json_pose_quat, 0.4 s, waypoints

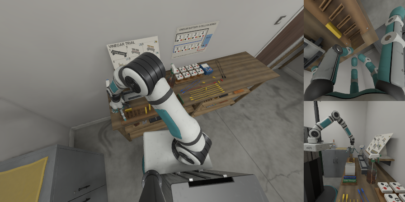R 415 423 134, -3 14 -99, -22 96 15, 20, tips 0 -18 146, 108 -35 134, 11 15 147, -10 14 147, -111 -36 131. Base. Head -5 58. Camera 10 184 891, 52 -5 -85, -9 -100 0
{"arm": {"position": [0.415, 0.423, 0.134], "rotation": [0.009, 0.111, -0.991, -0.073], "gripper": 0.020, "thumb": [0.000, -0.018, 0.146], "index": [0.108, -0.035, 0.134], "middle": [0.011, 0.015, 0.147], "ring": [-0.010, 0.014, 0.147], "little": [-0.111, -0.036, 0.131]}, "base": [0.000, 0.000, 0.000], "head": [-0.088, 1.016]}

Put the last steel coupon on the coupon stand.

{"arm": {"position": [0.412, 0.424, 0.092], "rotation": [0.010, 0.124, -0.989, -0.076], "index": [0.112, -0.036, 0.130], "middle": [0.011, 0.015, 0.146], "little": [-0.114, -0.037, 0.128]}}
